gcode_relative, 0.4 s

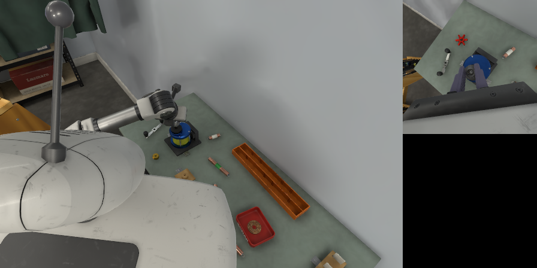R 702 1 154, 56 1 -83, 0 -100 -1, 21. Camera 28 -186 826, 67 8 -74, 11 -99 -1

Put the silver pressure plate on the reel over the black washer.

G91 G1 X0.3 Y-0.4 Z-22.4 A0.0 B0.0 C0.0 S34.7
